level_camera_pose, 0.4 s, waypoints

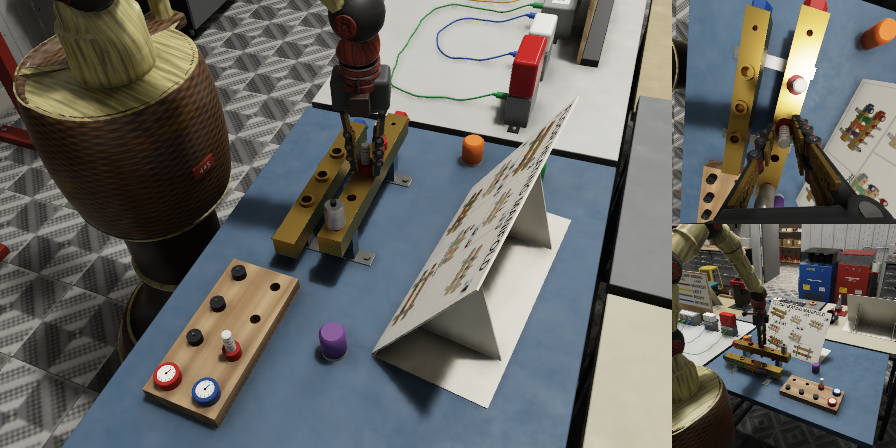R -3 718 822, 0 100 0, 99 0 -10, 26. Base. Camera 859, -6 73 68, 100 8 0
R499679456500600500599500490026 B500500500

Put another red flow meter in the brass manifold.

R499679456500600500560500420000
